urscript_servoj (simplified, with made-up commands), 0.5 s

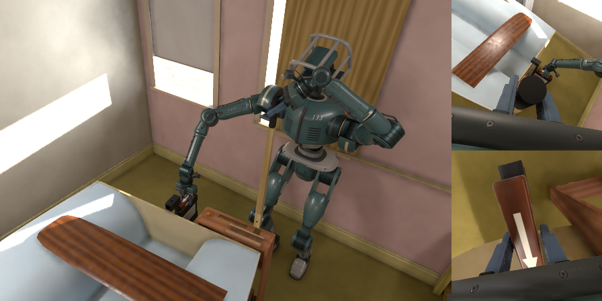R joints 66 50 -120 60 101 -39 0, 448 -444 618, 4 0 -100, -18 98 -1, 40. L joints 124 29 -72 91 -70 75 -161, 434 -10 1327, 41 -61 -68, -83 -56 0, 26. Torso joints 370. Base. Camera 1357 470 1873, -66 -48 -58, -61 79 4
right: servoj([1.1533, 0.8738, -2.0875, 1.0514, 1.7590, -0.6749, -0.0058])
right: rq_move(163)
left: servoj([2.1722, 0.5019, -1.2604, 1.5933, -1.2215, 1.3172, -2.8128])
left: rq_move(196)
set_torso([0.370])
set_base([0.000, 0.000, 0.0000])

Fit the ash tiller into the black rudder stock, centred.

right: servoj([1.2091, 0.9171, -2.1026, 1.1329, 1.7126, -0.7019, 0.0458])
right: rq_move(93)
left: servoj([2.1740, 0.5022, -1.2593, 1.5935, -1.2205, 1.3184, -2.8122])
left: rq_move(219)
set_base([0.000, 0.000, 0.0001])
